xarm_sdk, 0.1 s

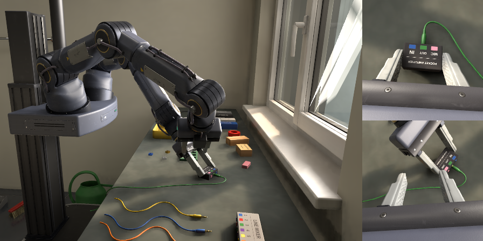R 548 -398 118, -10 64 -76, 99 15 0, 50. L 587 -321 22, 61 -36 -71, -51 -86 0, 59. Camera 556 -1163 391, -6 97 -24, 100 7 2
right.set_servo_cartesian([548.1, -397.8, 117.9, -179.7, -40.2, 98.7])
right.set_gripper_position(386)
left.set_servo_cartesian([586.7, -320.8, 21.6, 179.8, -44.8, -30.4])
left.set_gripper_position(459)

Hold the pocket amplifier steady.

right.set_servo_cartesian([548.2, -397.7, 117.9, -179.8, -40.1, 98.7])
left.set_servo_cartesian([587.1, -320.9, 20.5, 179.8, -44.7, -30.4])
left.set_gripper_position(606)
